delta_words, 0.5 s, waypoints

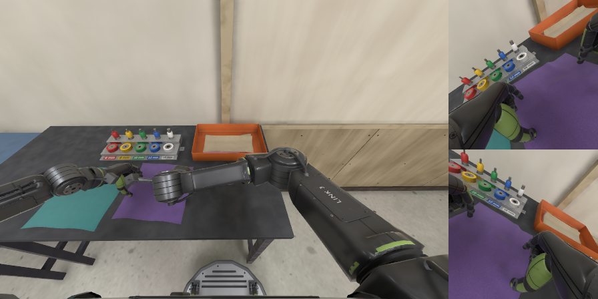R -170 506 293, -15 99 1, 6 0 100, 47, tips 15 5 124, 15 89 128, 6 44 74, -10 40 66, -21 39 60. L -349 519 311, 15 99 -1, -9 0 -100, 46, tips 15 -5 124, 15 -88 125, 7 -44 74, -10 -40 66, -22 -40 59. Base. Head 0 46. Camera 1395, 0 72 69, 100 0 0

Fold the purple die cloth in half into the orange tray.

R right 0 tipaway 0 open 24t501483499i500517495m500500499r500500500l500500500 L open 1t500500500i500500500m500500500r500500500l500500500 B500500500
